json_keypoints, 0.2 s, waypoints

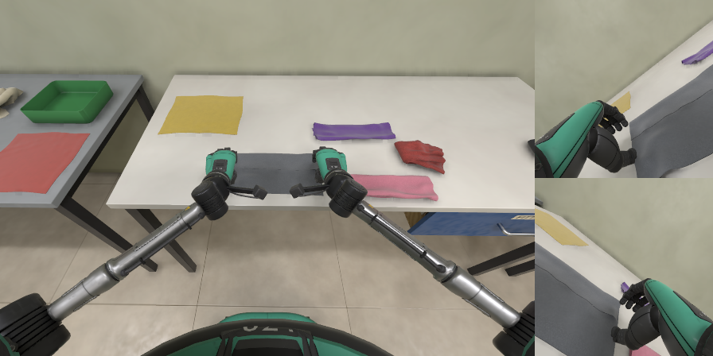R 534 -149 849, 47 0 -88, 88 1 47, 40, tips 15 19 124, 21 74 125, 4 74 125, -13 75 122, -28 77 109. L 529 104 851, 47 1 -88, -88 -1 -47, 40, tips 15 -19 124, 21 -74 126, 4 -74 125, -12 -75 121, -27 -77 109. Base. Head 0 49. Camera 104 0 1359, 61 0 -79, 0 -100 0
{"right": {"points": [478.1, -149.1, 955.3, 507.6, -149.1, 835.1, 561.0, -148.7, 863.4], "thumb": [14.9, 18.9, 124.5], "index": [21.0, 74.4, 125.1], "middle": [4.1, 74.5, 125.4], "ring": [-12.5, 75.0, 121.9], "little": [-27.6, 76.9, 109.5]}, "left": {"points": [471.9, 103.3, 956.4, 502.5, 103.7, 836.6, 555.2, 104.4, 865.0], "thumb": [15.1, -19.3, 124.2], "index": [20.9, -74.4, 125.7], "middle": [4.3, -74.0, 125.0], "ring": [-12.3, -74.9, 121.5], "little": [-27.5, -76.5, 109.4]}, "base": [0.0, 0.0, 0.000], "head": [0.001, 0.850]}

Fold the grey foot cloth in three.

{"right": {"points": [484.4, -149.4, 966.2, 495.9, -149.3, 843.0, 552.8, -149.1, 863.0], "thumb": [14.8, 18.7, 124.5], "little": [-27.6, 77.0, 109.5]}, "left": {"points": [478.6, 102.4, 966.9, 491.2, 102.7, 843.9, 547.3, 103.5, 864.1], "thumb": [15.3, -19.1, 124.2], "little": [-27.5, -76.7, 109.4]}}
